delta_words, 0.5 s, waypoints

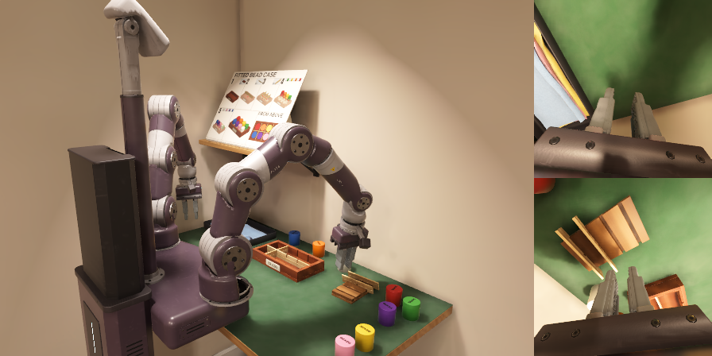R 226 531 1078, -9 98 19, -91 -1 -41, 18. L -297 511 1451, 4 100 0, -99 4 -16, 27. Base. Camera 613, 0 24 97, 100 0 0

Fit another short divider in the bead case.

R right 56 down 13 near 26 ccw 19 L right 0 tipaway 0
